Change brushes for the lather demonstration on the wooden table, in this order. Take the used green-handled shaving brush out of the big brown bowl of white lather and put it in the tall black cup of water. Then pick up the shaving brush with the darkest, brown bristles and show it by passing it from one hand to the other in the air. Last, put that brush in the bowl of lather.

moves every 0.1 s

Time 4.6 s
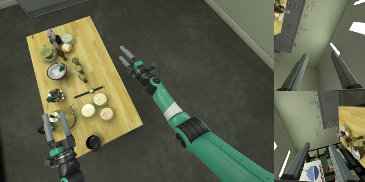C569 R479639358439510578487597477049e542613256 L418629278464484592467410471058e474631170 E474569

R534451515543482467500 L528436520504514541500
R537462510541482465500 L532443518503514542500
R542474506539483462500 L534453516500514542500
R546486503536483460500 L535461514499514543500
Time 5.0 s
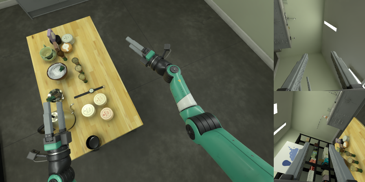C569 R489627361428503570520597516049e551612261 L426613283485471595500404470058e471631175 E474569

R553498500533483458500 L534471511497513543500
R559509497530483456500 L533481510495513543500
R569519494526483454500 L529491508492512542500
R577527492522484452500 L525499506490511542500
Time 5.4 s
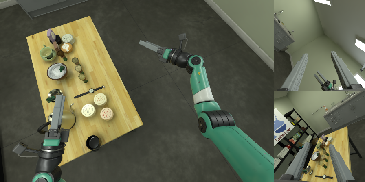C569 R509629360421520558556563555049e561611264 L438605287514476596543414472058e466630180 E474569

R583532490517485453500 L518508504488509541500
R587535487513486455500 L511515502486508541500
R589535484508487458500 L501522499483507540500
R590534480504488461500 L492527496480506540500
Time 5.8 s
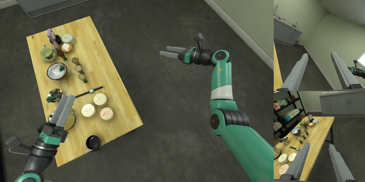C569 R535639356429548552567523570049e571610264 L441609287528500596574436478058e462629184 E474569

R591532477500490464500 L482531491478504539500
R591529473496491466500 L473534487476502537500
R590526469494492468500 L462534480473499535500
R589522465492493471500 L453533474472497533500
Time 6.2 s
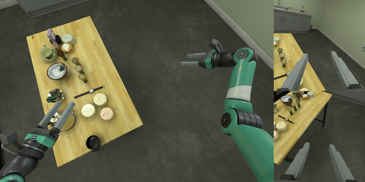C569 R563648348446572544564501577049e579610264 L433619283523534591593466489058e456627188 E474569

R587519461490494473500 L447529467471494531500
R584516459488495476500 L445524462471492527500
R575511459488497479500 L449518461473491522500
R564508462488498483500 L455512464477491517500
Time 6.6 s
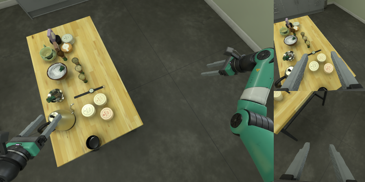C569 R588653335464588532559494580049e586609262 L417627272503563578600492502058e450624191 E474569

R543504472492499488500 L470507474485493511500
L483504485491496506500
hold
R501500499499500499500
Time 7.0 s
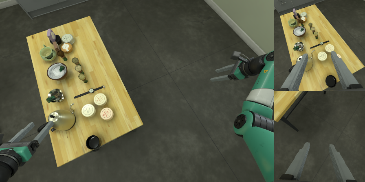C569 R597654329471592527558494581049e589609261 L411628267495571571600500507058e448622193 E474569

L500500500
hold
hold
hold
B501499502
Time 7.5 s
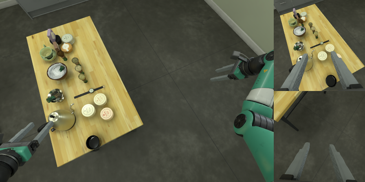C569 R597654330472592527558494581049e589609261 L411628267495571570600500507058e448622193 E474569

B503497506
B505494514
B508490522
B512486530
